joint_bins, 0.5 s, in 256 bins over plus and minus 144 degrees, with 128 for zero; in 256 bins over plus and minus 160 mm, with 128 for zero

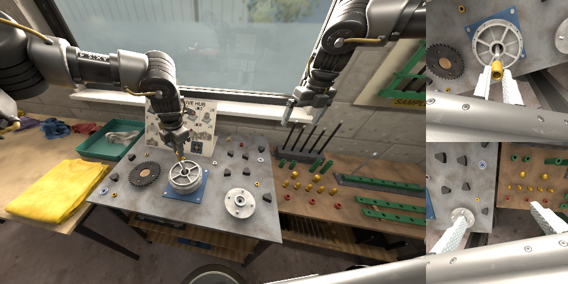R joints 138 38 -133 95 -78 35 137, 521 -378 320, 0 0 -100, 0 -100 0, 110. L joints 118 8 -113 97 -69 26 127, 514 72 225, 0 0 -100, -78 -63 0, 20. Torso joints 763. Base. Head -7 43. Camera 133 -11 614, 73 -9 -68, -12 -99 0

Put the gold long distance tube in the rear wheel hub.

128 128 128 128 128 128 128 255 127 127 128 127 128 127 128 1 128 128 128 128 128 128
